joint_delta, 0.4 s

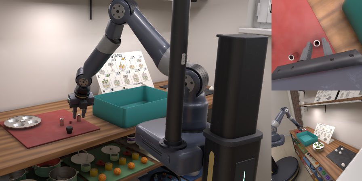R joints -34 55 86 -37 24 69, 540 258 40, 41 -2 -91, -5 -100 0, 31. Torso joints 533. Base. Camera -816 731 543, 84 -48 -26, -49 -87 3

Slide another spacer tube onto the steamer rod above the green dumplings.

R500507499492495508500 B500500500
